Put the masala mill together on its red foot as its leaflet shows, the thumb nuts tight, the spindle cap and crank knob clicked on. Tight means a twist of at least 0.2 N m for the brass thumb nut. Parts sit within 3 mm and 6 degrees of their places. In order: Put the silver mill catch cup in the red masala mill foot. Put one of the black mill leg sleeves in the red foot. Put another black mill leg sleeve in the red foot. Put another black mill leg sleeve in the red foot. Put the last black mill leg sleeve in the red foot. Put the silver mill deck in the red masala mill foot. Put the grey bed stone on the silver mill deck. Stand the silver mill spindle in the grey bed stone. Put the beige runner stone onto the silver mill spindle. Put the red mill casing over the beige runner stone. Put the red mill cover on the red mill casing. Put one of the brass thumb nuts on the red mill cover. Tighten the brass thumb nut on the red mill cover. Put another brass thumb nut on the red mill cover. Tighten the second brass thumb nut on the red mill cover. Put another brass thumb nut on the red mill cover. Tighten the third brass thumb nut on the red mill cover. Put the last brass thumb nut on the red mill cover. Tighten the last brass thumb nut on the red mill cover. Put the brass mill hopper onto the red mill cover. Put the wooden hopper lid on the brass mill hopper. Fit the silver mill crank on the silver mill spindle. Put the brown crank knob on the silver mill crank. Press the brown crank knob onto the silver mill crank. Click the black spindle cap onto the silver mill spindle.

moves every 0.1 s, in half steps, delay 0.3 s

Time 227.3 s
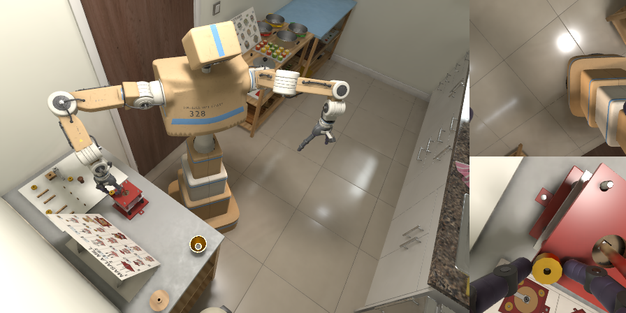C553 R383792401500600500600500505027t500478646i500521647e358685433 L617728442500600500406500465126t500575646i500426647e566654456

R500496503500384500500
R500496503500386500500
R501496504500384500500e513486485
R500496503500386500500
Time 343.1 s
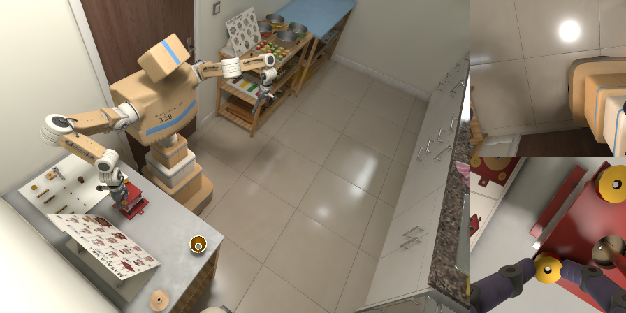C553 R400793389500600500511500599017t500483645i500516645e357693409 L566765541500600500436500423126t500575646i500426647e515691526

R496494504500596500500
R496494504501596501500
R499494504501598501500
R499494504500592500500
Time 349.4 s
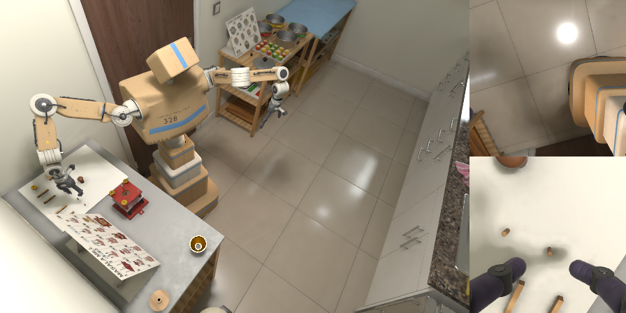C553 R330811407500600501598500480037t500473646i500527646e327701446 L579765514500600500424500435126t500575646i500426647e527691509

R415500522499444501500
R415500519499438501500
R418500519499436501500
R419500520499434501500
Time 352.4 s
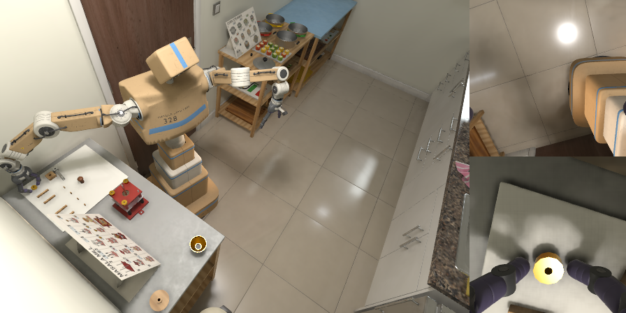C553 R272822419500600500534500594029t500477646i500523646e322724442 L579765514500600500424500435126t500575646i500426647e527691509

Rt500504498i500494498
Rt500509496i500487495
Rt500513495i500483493
Rt500513495
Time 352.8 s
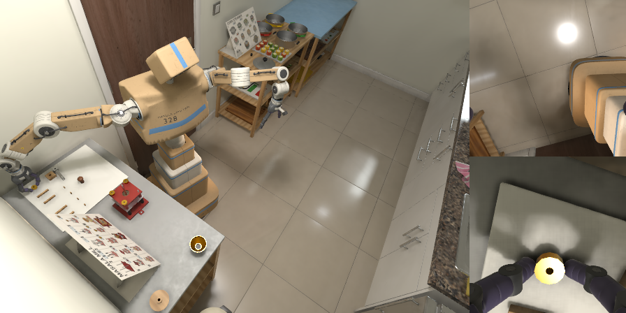C553 R272822419500600500534500594023t500481647i500521647e322724442 L579765514500600500424500435126t500575646i500426647e527691509

hold
Ri500483494
hold
hold
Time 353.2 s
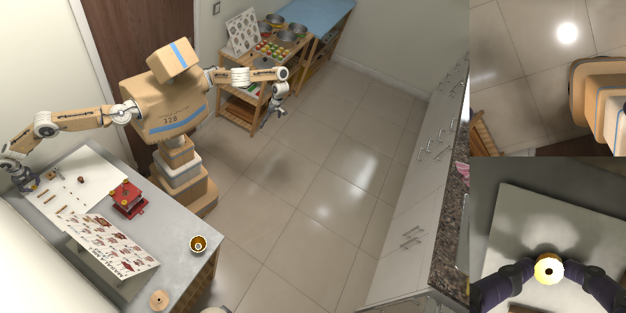C553 R272822419500600500534500594020t500482646i500519646e322724442 L579765514500600500424500435126t500575646i500426647e527691509

R500494503 L500496503
R500488503e501492499 L500490503e499492499
R501478501e500482497 L500480503e499480499
R501470501e500474500 L501470504e499472501
R503462503e500466500 L501462504e499466501
R501454504e500458500 L500456503e497460503
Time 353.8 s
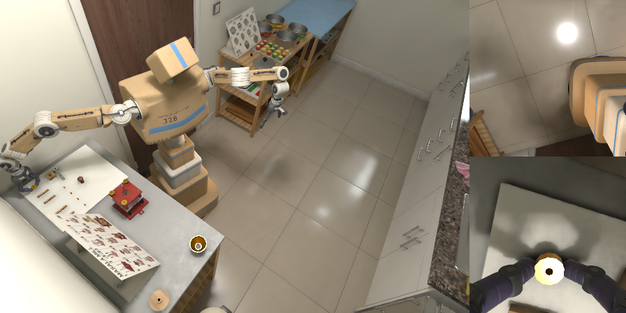C553 R272821419500600500534500594020t500483646i500519646e322723442 L579764514500600500424500435126t500575646i500426647e527690509

R500444503e500452500 L500448503e497454506
R501450501e501456499 L500452503e497458503
R501456504e500462497 L500458503e499460501
R503460503e500464500 L500462503e500462500
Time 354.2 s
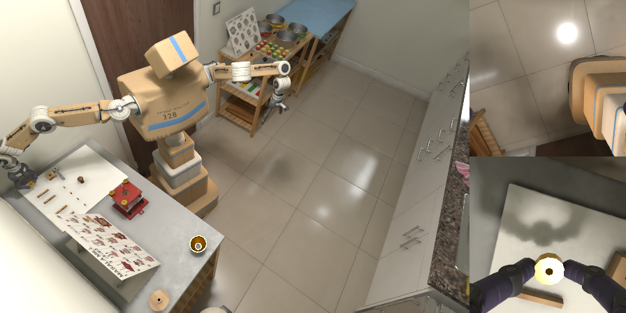C553 R272813419500600500534500594020t500483646i500519646e322715442 L579756514500600500424500436126t500575646i500426647e527683510

R501456501e500462500 L500458503e500460500
R500456503e500460500 L501458504e500460500
R501458504e499462499 L501460504e499460499
R501456504e500460500 L500458503e499458499
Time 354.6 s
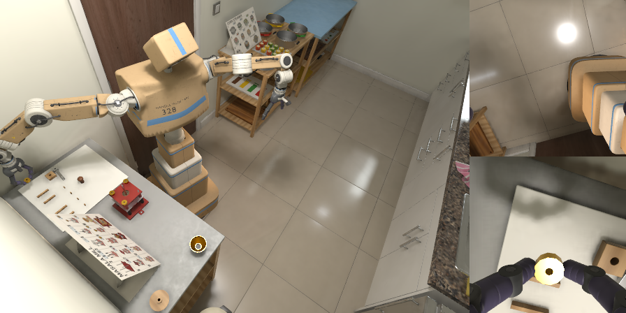C553 R272804419500600500534500594020t500483646i500519646e322705442 L579747514500600500424500435126t500575646i500426647e527673511

R501454501e501460499 L500456503e497458500
R501454501e501460499 L500458503e497460500
R501458504e500464500 L500462503e499462499
R500458503e500462500 L500458503e499460499
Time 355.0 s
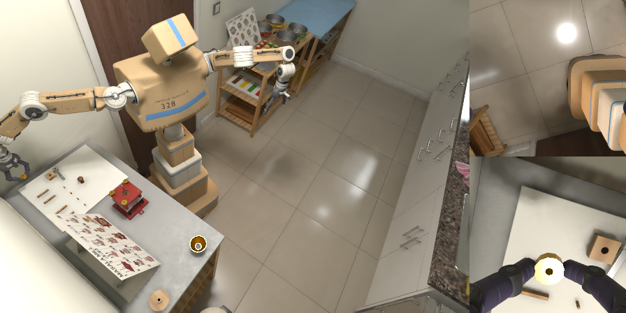C553 R272795419500600500534500594020t500483646i500519646e322696442 L580738514500600500424500435126t500575646i500426647e527664511

R500454503e500460497 L501454504e499456499
R501450504e501456499 L501454504e499456501
R501454504e500460500 L500458503e499460501
R500460503e500466500 L499462504e499464499
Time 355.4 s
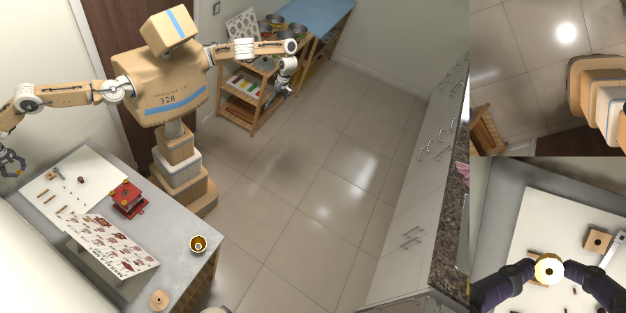C553 R272785419500600500534500594020t500483646i500519646e322687442 L579729514500600500424500435126t500575646i500426647e527655511

R501460501e500466497 L499462504e499464499
R500460503e500464497 L501462504e499462499
R501456504e500462500 L501458504e500458500
R501454504e500458500 L501456504e499458499
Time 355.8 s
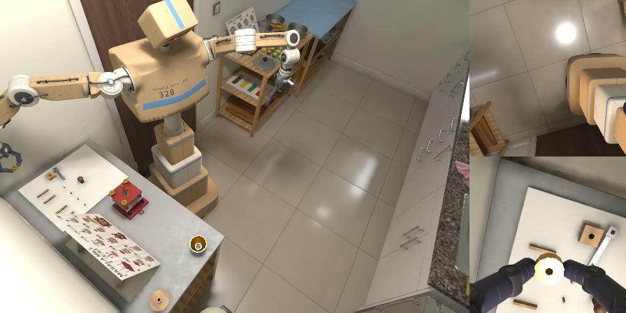C553 R272776419500600500534500594020t500483646i500519646e322678442 L579720514500600500424500435126t500575646i500426647e527646511

R501456504e501460499 L500456503e499458499
R501458501e500464497 L500460503e499460499
R500462503e499468499 L500464503e499464496
R500470503e499474499 L500472503e500470494
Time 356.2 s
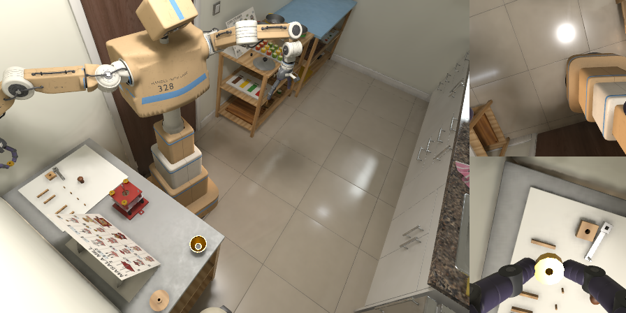C553 R272768419500600500534500594020t500483646i500519646e322669442 L580711514500600500424500435126t500575646i500426647e527637511

R501480504 L501484504e499482496
L500492506
hold
hold
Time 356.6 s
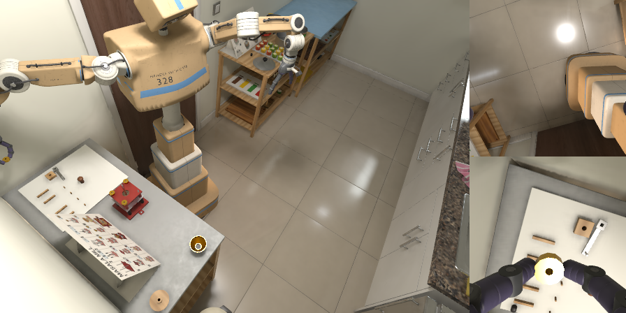C553 R272760419500600500534500594020t500483646i500519646e322662442 L579703514500600500424500435126t500575646i500426647e527629511

hold
hold
R524498502500496500500
R551500498500492500500
R578500497500488500500
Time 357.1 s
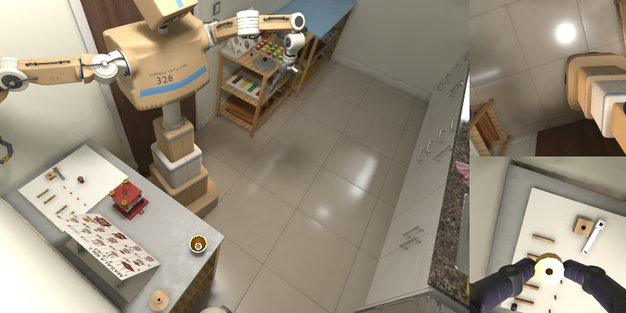C553 R272759419500600500534500594020t500483646i500519646e322661442 L579703514500600500424500436126t500575646i500426647e527629510

R598502494500484500500
R608504493500480500500
R608504493499478499500e516462496
R608504493500478497500
